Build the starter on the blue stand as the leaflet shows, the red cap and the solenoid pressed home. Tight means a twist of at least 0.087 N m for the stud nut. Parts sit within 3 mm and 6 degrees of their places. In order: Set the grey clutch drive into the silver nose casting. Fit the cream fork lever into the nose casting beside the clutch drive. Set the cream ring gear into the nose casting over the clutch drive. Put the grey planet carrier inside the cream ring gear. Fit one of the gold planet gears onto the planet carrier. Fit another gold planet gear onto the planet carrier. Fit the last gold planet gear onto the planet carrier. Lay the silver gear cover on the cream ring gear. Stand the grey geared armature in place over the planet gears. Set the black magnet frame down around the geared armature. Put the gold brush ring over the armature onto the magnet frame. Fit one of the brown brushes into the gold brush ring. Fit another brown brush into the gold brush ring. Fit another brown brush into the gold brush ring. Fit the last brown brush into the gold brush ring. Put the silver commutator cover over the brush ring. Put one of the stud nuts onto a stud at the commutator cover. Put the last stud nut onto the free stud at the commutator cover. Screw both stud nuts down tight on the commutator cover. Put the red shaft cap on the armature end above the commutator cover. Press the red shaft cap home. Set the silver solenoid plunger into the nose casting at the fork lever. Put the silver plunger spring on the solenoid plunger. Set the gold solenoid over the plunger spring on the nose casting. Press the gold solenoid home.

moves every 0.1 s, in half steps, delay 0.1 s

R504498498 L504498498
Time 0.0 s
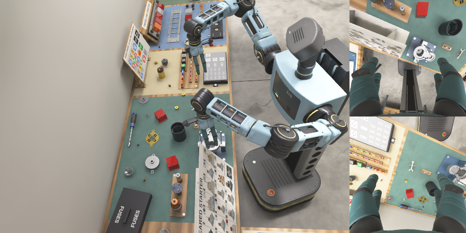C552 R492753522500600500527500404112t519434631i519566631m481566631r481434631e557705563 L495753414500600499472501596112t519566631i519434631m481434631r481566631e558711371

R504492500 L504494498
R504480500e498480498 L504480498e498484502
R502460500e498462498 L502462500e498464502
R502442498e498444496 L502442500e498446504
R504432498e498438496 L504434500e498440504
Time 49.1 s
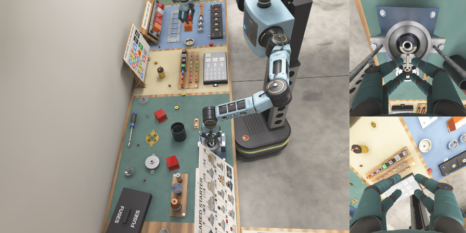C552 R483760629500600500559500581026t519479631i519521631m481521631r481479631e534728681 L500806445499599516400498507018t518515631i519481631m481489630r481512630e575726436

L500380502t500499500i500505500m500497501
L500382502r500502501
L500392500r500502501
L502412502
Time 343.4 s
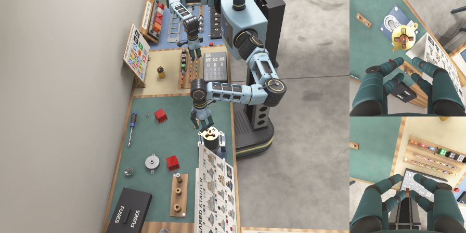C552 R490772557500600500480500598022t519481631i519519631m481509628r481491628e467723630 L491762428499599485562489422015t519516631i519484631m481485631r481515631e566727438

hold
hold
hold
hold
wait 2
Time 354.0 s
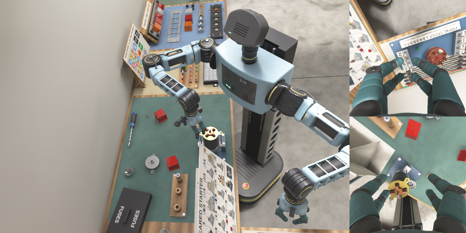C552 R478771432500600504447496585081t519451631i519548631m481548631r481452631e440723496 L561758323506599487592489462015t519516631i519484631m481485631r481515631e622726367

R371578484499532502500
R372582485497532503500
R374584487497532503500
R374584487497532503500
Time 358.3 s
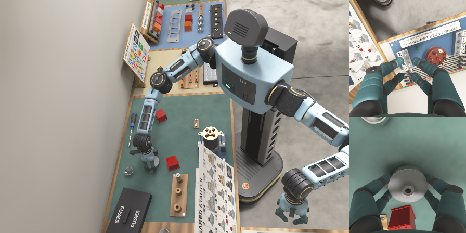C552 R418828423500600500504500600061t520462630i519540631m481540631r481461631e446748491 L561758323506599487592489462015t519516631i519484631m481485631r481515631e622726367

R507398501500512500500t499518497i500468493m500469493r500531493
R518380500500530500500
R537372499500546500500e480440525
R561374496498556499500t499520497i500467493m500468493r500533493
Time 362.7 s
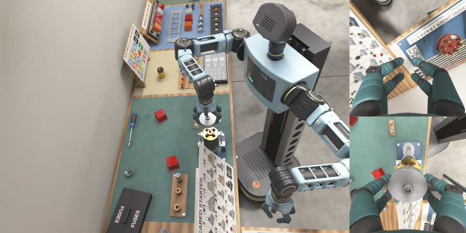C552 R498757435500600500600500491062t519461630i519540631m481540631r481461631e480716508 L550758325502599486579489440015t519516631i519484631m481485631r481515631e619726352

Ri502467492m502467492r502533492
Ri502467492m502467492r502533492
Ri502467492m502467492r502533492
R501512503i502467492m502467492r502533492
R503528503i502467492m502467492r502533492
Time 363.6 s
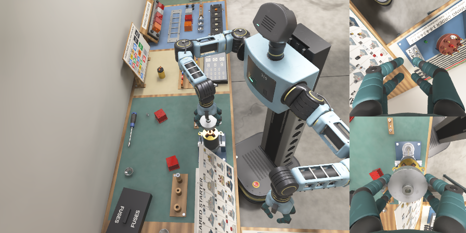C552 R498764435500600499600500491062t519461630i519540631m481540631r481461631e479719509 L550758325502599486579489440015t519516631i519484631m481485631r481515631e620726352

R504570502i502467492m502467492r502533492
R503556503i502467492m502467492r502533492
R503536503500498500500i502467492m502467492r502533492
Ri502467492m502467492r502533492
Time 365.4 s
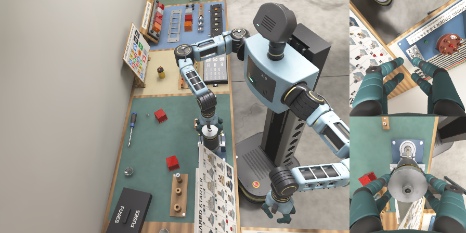C552 R499782435501600499600499493062t519461630i519540631m481540631r481461631e479728510 L550758325502599486579489440015t519516631i519484631m481485631r481515631e620726352

R500512504500500500500i503466492m503467492r503534492
Ri503466492m503467492r503534492
Ri503466492m503467492r503534492
Ri503466492m503467492r503534492
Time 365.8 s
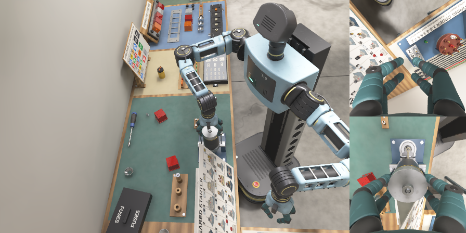C552 R499784435501600499600499493062t519461630i519540631m481540631r481461631e479729510 L550758325502599486579489440015t519516631i519484631m481485631r481515631e620726352

Ri503466492m503467493r503534492
Ri503467492m503467493r503533492
Rt499518498i503470493m503470493r503530493
Rt499508500i501486499m501486499r501514499
Rt500499500i500501500m500501500r500499500
Rt500498500i500503500m500503500r500498500
Rt500496500i500504500m500504500r500496500
Rt500493500i500506500m500506500r500493500
Rt500493500i500506500m500506500r500493500
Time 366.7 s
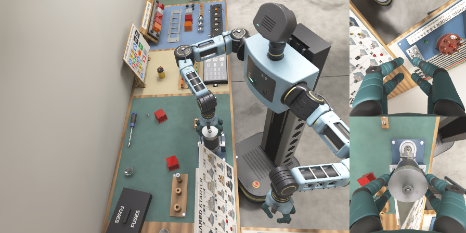C552 R499784435501600499600499493068t519458631i519543631m481543631r481458631e479729510 L550758325502599486579489440015t519516631i519484631m481485631r481515631e620726352

Rt500496500i500503500m500503500r500497500
Rt499500500
R501492503m500499500
R501478503
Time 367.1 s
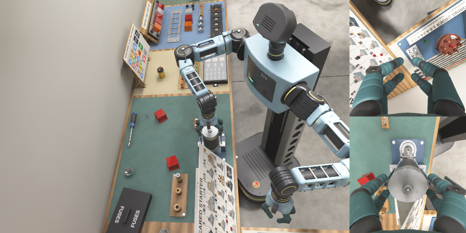C552 R499784435501600499600499493078t519453631i519547631m481548631r481453631e479729510 L550758325502599486579489440015t519516631i519484631m481485631r481515631e620726352

R503460503
R503444503
R501440503
R501444503
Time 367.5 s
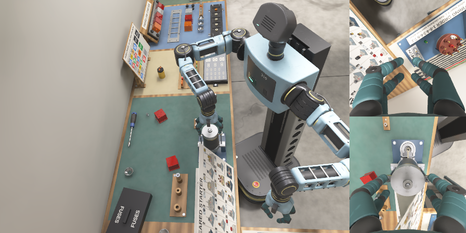C552 R499778435501600498600499493078t518453631i519547631m481547631r481453631e478727510 L550758325502599486579489440015t519516631i519484631m481485631r481515631e620726352

R501460503
hold
hold
hold
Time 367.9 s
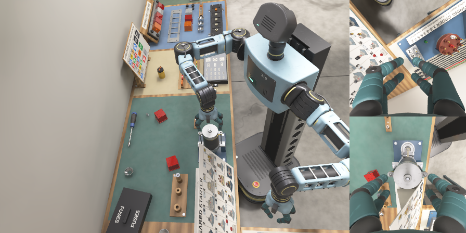C552 R499772435501600499600499493078t518453631i519547631m481547631r481453631e479723510 L550758325502599486579489440015t519516631i519484631m481485631r481515631e620726352

hold
Rt500500501
Rt500496501i500504501m500504501r500497501
Rt500489501i500510501m500510501r500490501
Rt500484500i500516500m500516500r500484500
Rt500485499i500515499m500515499r500484499
hold
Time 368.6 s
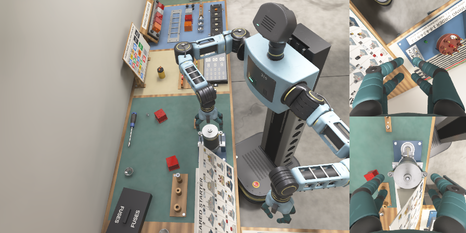C552 R499772435501600499600499493096t518443632i519556632m481556632r481445632e479723510 L550758325502599486579489440015t519516631i519484631m481485631r481515631e620726352

Rm500505499
hold
hold
R491492524500494500500t500509500i500491500m500491500r500509500
R480486548500488500500t500513500i500487500m500488500r500513500
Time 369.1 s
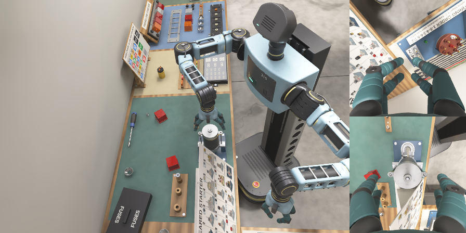C552 R499772435501600499600499493112t518434631i519566631m481565631r481434631e479723510 L550758325502599486579489440015t519516631i519484631m481485631r481515631e620726352

R464486583500482500500t500512500i500488500m500488500r500512500
R454496604500476500500t500512500i500488500m500489500r500511500
R448518617502472501500t500512497i500488499m500489500r500512500
R448544617502470501500t500512492i500488494m500489495r500512495
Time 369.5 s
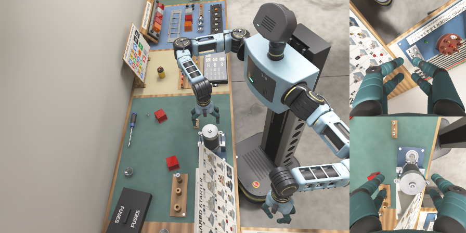C552 R495770445501600498600499501088t518448631i519553631m481553631r481447631e477723520 L550758325502599486579489440015t519516631i519484631m481485631r481515631e620726352

R457578603502468501500t500515485i500488488m500489490r500512490
R465604585502468501500t500515484i500483483m500485484r500517483
R473624569502468501500t501512487i500486485m500485484r500515484
R475632559502468501500t500509491i500489488m500488487r500511487
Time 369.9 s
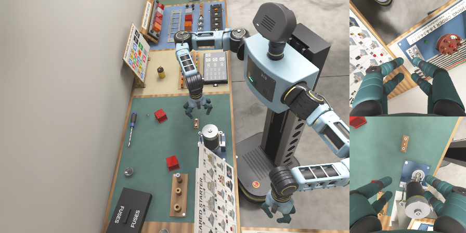C552 R487780461501600499598499518054t518467618i519537622m481538623r481462623e479729538 L550758325502599486579489440015t519516631i519484631m481485631r481515631e620726352

R478636552501468503500t500508495i500492492m500491491r500508491
R483638547501470503500t500510498i500492496m500492495r500508495e515542529
R488634536501474503500t500511499i500490498m500491497r500510497
R494624523501480503500t500505500i500489499m500490499r500511499
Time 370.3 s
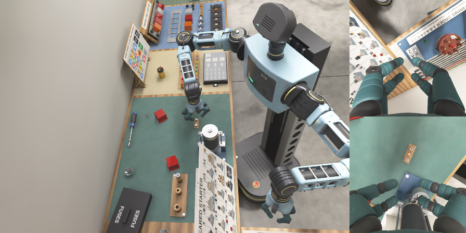C552 R483802470501600500594499535030t519478609i519524610m481525610r481475610e481736546 L550758325502599486579489440015t519516631i519484631m481485631r481515631e620726352

R496602514t500505500i500495500m500494500r500505500
R499578506499494502500i500495500m500495500r500505500
R501546503t500501500i500499500m500499500r500501500
Rt500504497i500492496m500492496r500508496
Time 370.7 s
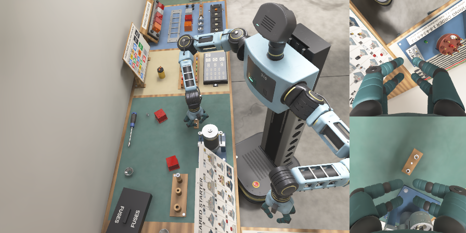C552 R482820473500600500590500543013t519486609i519516609m481517609r481484609e483742546 L550758325502599486579489440015t519516631i519484631m481485631r481515631e619726352

R501508503t500501500i500498500m500497500r500502500
R501502503t500504497i500494496m500493496r500506496
Rt500499502i500502502m500501502r500499502
Rt500499501m500501501
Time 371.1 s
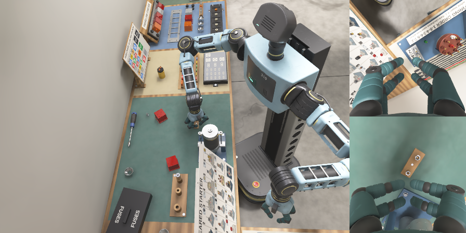C552 R482823473500600500590500543006t519488608i519511608m481512608r481488607e483744546 L550758325502599486579489440015t519516631i519484631m481485631r481515631e619726352

R502506501
R502520501500502500500i500501501
R503534499
R503546499500504500500
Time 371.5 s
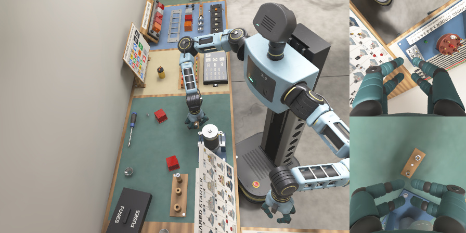C552 R482824473500600500590500543009t519488609i519513609m481512609r481488609e483744545 L550758325502599486579489440015t519516631i519484631m481485631r481515631e619726352

R502546501500502500500
R504540502
R501526503
hold
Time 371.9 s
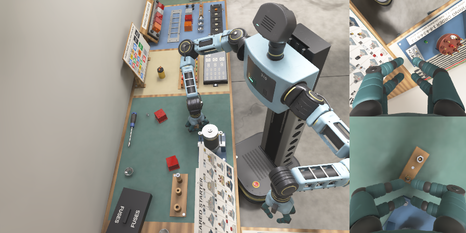C552 R482831472500600500591500542009t519487609i519513609m481512609r481488609e483747543 L550758325502599486579489440015t519516631i519484631m481485631r481515631e619726352

R501506503
hold
hold
hold
Rt500505500i500495500m500495500r500505500
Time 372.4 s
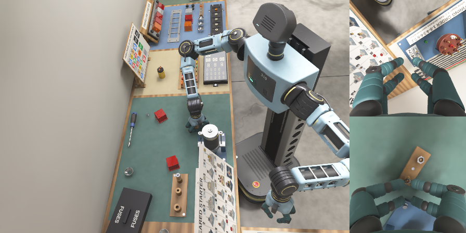C552 R483833472500600500591500542009t519487609i519513609m481512609r481488609e483748543 L550758325502599486579489440015t519516631i519484631m481485631r481515631e619726352

hold
Rt500505500i500495500r500505500
Rt500499500i500500499m500495500r500505500
Rt500500499i500499499m500499500r500501499
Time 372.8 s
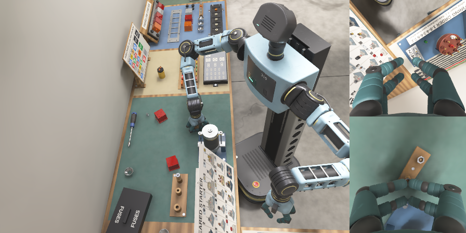C552 R483832472500600500591500542001t519492609i519509609m481508609r481492609e483748543 L550758325502599486579489440015t519516631i519484631m481485631r481515631e619726352

Rt500502499i500496498m500497498r500503498
Rt500504499i500495498r500503497
Rt500503499i500496498
hold
hold
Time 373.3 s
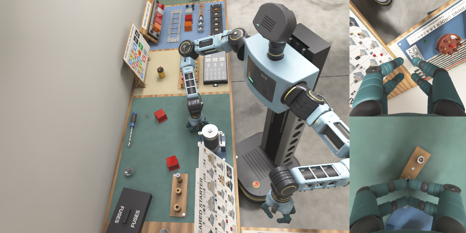C552 R482832472500600500591500542000t519492609i519509609m481506608r481494608e483748543 L550758325502599486579489440015t519516631i519484631m481485631r481515631e619726352

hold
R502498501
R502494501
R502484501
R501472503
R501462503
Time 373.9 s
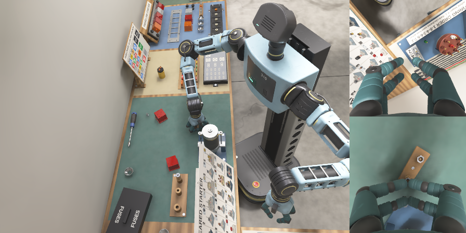C552 R483831472500600500591500542000t519492609i519509609m481506608r481494608e483748543 L550758325502599486579489440015t519516631i519484631m481485631r481515631e619726352

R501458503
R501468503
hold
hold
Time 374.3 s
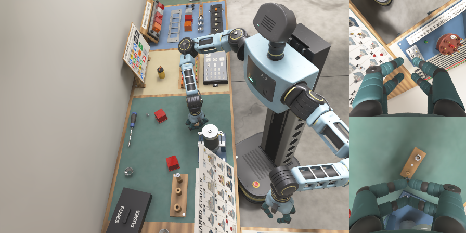C552 R483825472500600500591500542000t519492609i519509609m481506608r481494608e483746545 L550758325502599486579489440015t519516631i519484631m481485631r481515631e619726352

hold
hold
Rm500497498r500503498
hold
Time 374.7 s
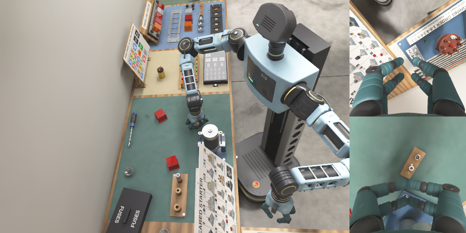C552 R483825472500600500591500542000t519493608i519507608m481506608r481494608e483745545 L550758325502599486579489440015t519516631i519484631m481485631r481515631e619726352

hold
R497506505500522500500e500498500
R496512509500542500500t500499500i500500499m500500499r500500499
R494518513498560499500t500496501i500504501m500504501r500496501
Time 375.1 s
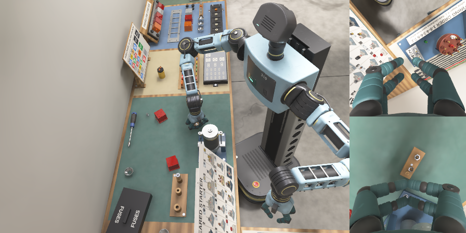C552 R482825472500600500593500537000t519493608i519507608m481506608r481494608e483745545 L550758325502599486579489440015t519516631i519484631m481485631r481515631e619726352

R493520515498566499500t500494501i500506501m500506501r500494501
R493518515498568499500
R493518515500566500500
R495514511500548500500r500498500
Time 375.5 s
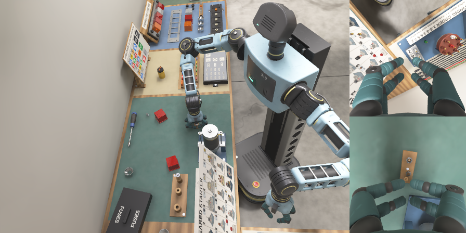C552 R481828474500600500600500503008t519488609i519512609m481511609r481489609e484747546 L550758325502599486579489440015t519516631i519484631m481485631r481515631e620726352

R497508507m500501500
hold
hold
hold
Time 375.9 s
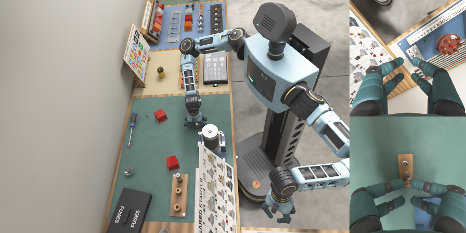C552 R481830475500600500599500486009t519487609i519512609m481513609r481487609e485748547 L550758325502599486579489440015t519516631i519484631m481485631r481515631e620726352

R503510503
R504520502
R504526502
R502526501
R501518503
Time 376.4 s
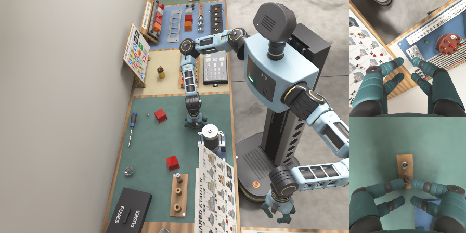C552 R481832475500600500599500486009t519487609i519512609m481513609r481487609e485749547 L550758325502599486579489440015t519516631i519484631m481485631r481515631e620726352

hold
hold
hold
hold
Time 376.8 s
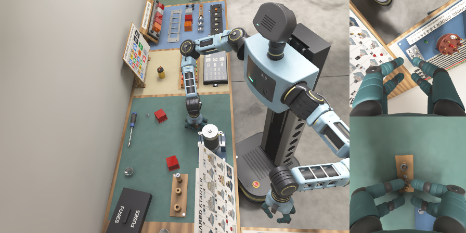C552 R481834475500600500599500486009t519487609i519512609m481513609r481487609e485750546 L550758325502599486579489440015t519516631i519484631m481485631r481515631e620726352

Rt500505500i500495500m500495500r500505500
hold
Rt500505500m500495500r500505500
Rt500505500i500495500m500495500r500505500
Rt500500499i500499499m500499499r500501499
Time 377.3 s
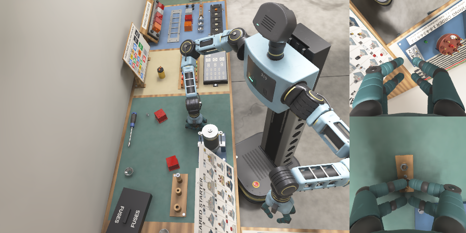C552 R481834475500600500599500486001t519492609i519509610m481507609r481492609e485750546 L550758325502599486579489440015t519516631i519484631m481485631r481515631e620726352

Rt500502498i500496497m500498498r500502498
Rt500502497i500495496m500498497r500502497
Rt500503498m500497498r500503498
Rr500503498
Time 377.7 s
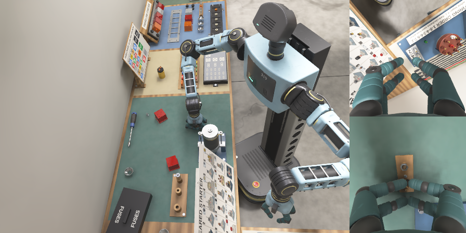C552 R481834475500600500599500486001t519492609i519509609m481506608r481494608e485750546 L550758325502599486579489440015t519516631i519484631m481485631r481515631e620726352

hold
hold
R501498503
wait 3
R500498500
R500496500
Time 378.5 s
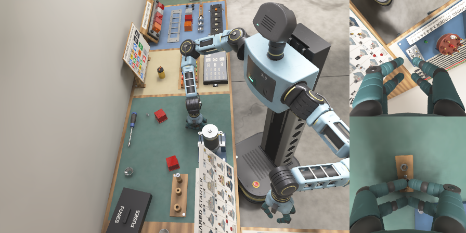C552 R481834475500600500599500486000t519492609i519508609m481506608r481494608e485750546 L550758325502599486579489440015t519516631i519484631m481485631r481515631e620726352

hold
R501490503
R501480503
R501468503
